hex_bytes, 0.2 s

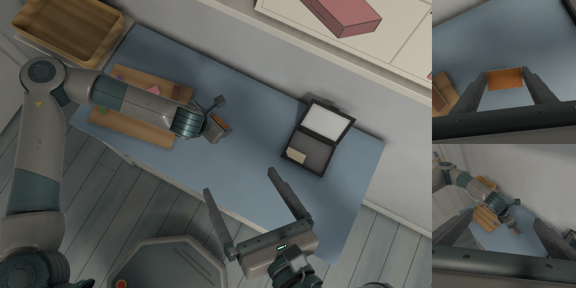R 50 634 88, -37 45 81, 93 17 33, 128. L 10 983 337, 31 90 30, 70 0 -71, 75. Base. Camera 1045, 0 97 26, 100 0 0

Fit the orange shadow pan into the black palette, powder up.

7FF8027FC80080080000093F9ED89785780474D79A800800800
